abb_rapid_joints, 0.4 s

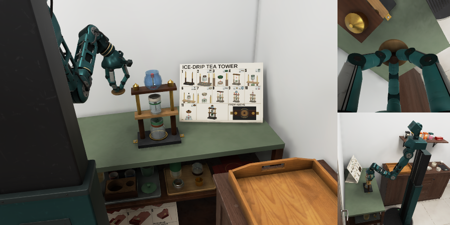R joints 10 16 108 -34 -99 -133, 465 -131 288, 1 0 -100, -34 94 0, 11, tips 0 -14 152, 12 7 152, -12 7 152. Torso joints 824. Base. Camera -653 -285 743, 88 -4 -47, -9 -99 -7
MoveAbsJ [10.1,16.2,107.7,-34.3,-98.9,-133.3], vmax, fine, tool0;
g_MoveTo 10.5;
Set_thumb [0.0,-13.6,151.5];
Set_index [11.6,6.7,151.6];
Set_middle [-11.8,6.8,151.6];
Set_torso [824.2];
Set_base [0.0,0.0,0.0];

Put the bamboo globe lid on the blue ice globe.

MoveAbsJ [19.4,25.5,111.2,-29.7,-105.2,-147.8], vmax, fine, tool0;
g_MoveTo 0.0;
Set_thumb [0.0,-6.6,147.7];
Set_index [1.8,1.4,146.0];
Set_middle [-1.9,1.5,146.1];
Set_base [0.1,0.0,0.0];
